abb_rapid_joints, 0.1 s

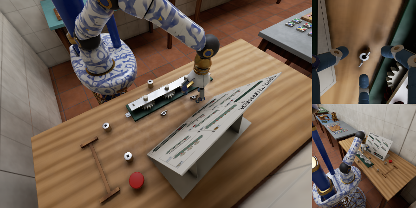R joints -17 44 28 87 -23 56 -111, 486 310 874, 0 0 -100, -96 29 0, 61, tips 0 -37 147, 34 20 146, -34 19 147. Torso joints 498. Base. Camera 773 -45 1423, -51 26 -82, 52 85 -5
MoveAbsJ [-17.3,43.6,28.1,86.6,-23.0,55.6,-111.4], vmax, fine, tool0;
g_MoveTo 60.5;
Set_thumb [0.0,-37.0,146.6];
Set_index [33.8,19.8,146.3];
Set_middle [-33.5,19.0,146.9];
Set_torso [498.3];
Set_base [0.0,0.0,0.0];

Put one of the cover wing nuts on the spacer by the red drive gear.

MoveAbsJ [-17.4,43.9,28.0,86.6,-23.1,55.3,-111.3], vmax, fine, tool0;
g_MoveTo 51.7;
Set_thumb [0.0,-32.0,146.6];
Set_index [29.8,17.8,146.3];
Set_middle [-28.5,17.0,146.9];
Set_base [-0.1,0.0,0.0];
